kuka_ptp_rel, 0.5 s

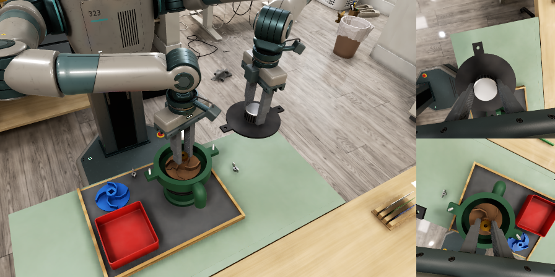R joints 102 13 -95 83 -78 89 55, 639 -2 168, 0 0 -100, 26 -97 0, 26. L joints 112 39 -102 96 -73 90 142, 624 227 214, 0 0 -100, 100 -5 0, 54. Torso joints 586. Base. Camera 1121 -231 781, -59 37 -72, 49 87 5

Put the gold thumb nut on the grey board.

R: PTP_REL {A1 -1.62, A2 0.07, A3 2.58, A4 -0.02, A5 -1.83, A6 1.99, A7 -58.90}
R: GRIP(16.9)
L: GRIP(43.8)
